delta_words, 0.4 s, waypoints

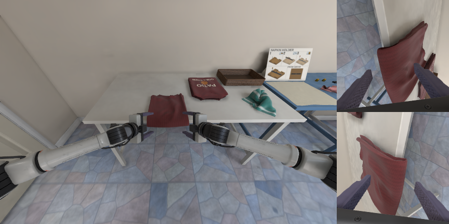R 98 487 447, -35 57 74, 1 79 -61, 104. L -102 487 445, 34 57 75, 0 -80 61, 100. Base. Head 0 42. Camera 1332, 0 67 74, 100 0 0

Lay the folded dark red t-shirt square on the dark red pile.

R left 15 down 34 away 38 tipaway 0 open 4 L right 14 down 34 away 38 tipnear 1 open 9 B500500500
